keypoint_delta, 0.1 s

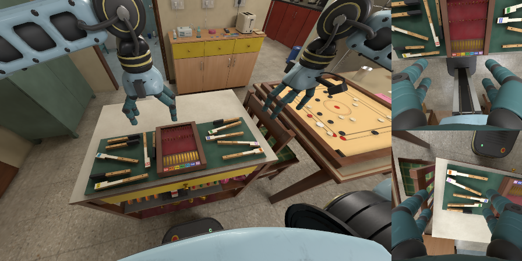R 278 277 321, 0 100 -1, -92 0 -39, 91, tips 19 -53 131, 19 54 131, -19 54 131, -19 -54 131. L -117 258 267, 0 100 0, 99 0 13, 91, tips 19 53 131, 19 -54 131, -19 -54 131, -19 54 131. Base. Camera 1375, 0 78 63, 100 0 0

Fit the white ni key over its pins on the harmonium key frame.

R495500504456499528543500474t500511500i500489500m500489500r500511500 L471501503481501479518501519t500489500i500511500m500511500r500489500 B500500500
